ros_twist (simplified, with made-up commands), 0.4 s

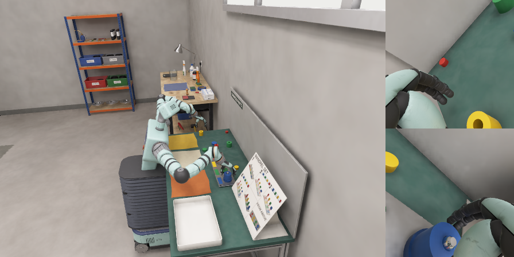R 544 -353 61, -1 -2 -100, 98 -20 -1, 69, tips 13 -2 104, 18 80 105, 4 79 105. L 462 346 96, 0 0 -100, -100 0 0, 60, tips 13 -3 105, 18 -75 105, 3 -75 105. Base. Camera 189 -1733 1131, 8 89 -45, 99 -12 -4

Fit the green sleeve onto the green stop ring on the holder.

right_twist: {linear: {x: 0.011, y: 0.060, z: 0.110}, angular: {x: 0.00, y: 0.00, z: 0.09}}
right_gripper: {position: 0.069}
right_thumb: {thumb_x: 0.000, thumb_y: 0.000, thumb_z: 0.000}
right_index: {index_x: 0.000, index_y: 0.000, index_z: 0.000}
right_middle: {middle_x: 0.000, middle_y: 0.000, middle_z: 0.000}
left_twist: {linear: {x: 0.000, y: 0.000, z: 0.000}, angular: {x: 0.00, y: 0.00, z: 0.00}}
left_gripper: {position: 0.060}
left_thumb: {thumb_x: 0.000, thumb_y: 0.000, thumb_z: 0.000}
left_index: {index_x: 0.000, index_y: 0.000, index_z: 0.000}
left_middle: {middle_x: 0.000, middle_y: 0.000, middle_z: 0.000}
cmd_vel: {linear: {x: 0.000, y: 0.000}, angular: {z: 0.000}}
